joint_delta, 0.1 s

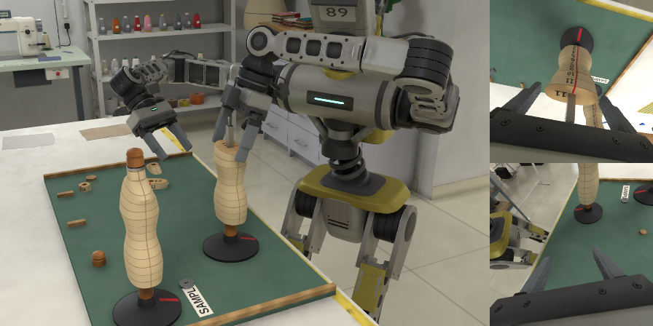R joints 95 94 -89 115 -45 78 -71, 327 -289 154, 2 73 -69, 100 -3 0, 75. L joints 120 11 -92 96 -79 78 56, 419 -63 240, 32 -19 -93, 51 86 0, 105. Torso joints 378. Base. Camera 1236 532 613, -77 -52 -38, -56 83 0

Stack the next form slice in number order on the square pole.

R496538512531447491552500 L509514507526507505513500 B500500500
